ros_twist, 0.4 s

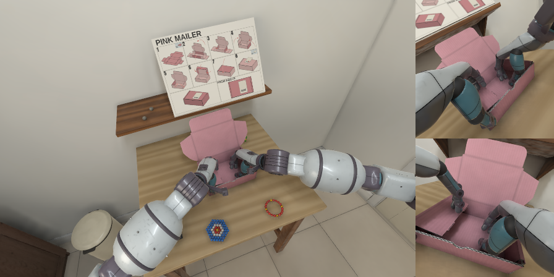R 755 -97 804, 12 35 -93, 99 -2 12, 24, tips 24 39 152, 30 84 154, 6 83 152. L 728 19 853, 15 -19 -97, -90 39 -22, 84, tips 21 0 153, 30 -104 155, 6 -107 154. Base. Camera 293 122 1551, 68 -16 -71, -33 -94 -11

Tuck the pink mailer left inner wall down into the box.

right_twist: {linear: {x: 0.000, y: 0.000, z: 0.000}, angular: {x: 0.00, y: 0.00, z: 0.00}}
right_gripper: {position: 0.030}
right_thumb: {thumb_x: 0.000, thumb_y: 0.000, thumb_z: 0.000}
right_index: {index_x: 0.000, index_y: 0.000, index_z: 0.000}
right_middle: {middle_x: 0.000, middle_y: 0.000, middle_z: 0.000}
left_twist: {linear: {x: 0.008, y: -0.015, z: -0.037}, angular: {x: 0.30, y: 0.54, z: 0.11}}
left_gripper: {position: 0.069}
left_thumb: {thumb_x: -0.001, thumb_y: 0.002, thumb_z: 0.000}
left_index: {index_x: 0.000, index_y: 0.000, index_z: 0.000}
left_middle: {middle_x: 0.000, middle_y: 0.000, middle_z: 0.000}
cmd_vel: {linear: {x: 0.000, y: 0.000}, angular: {z: 0.000}}
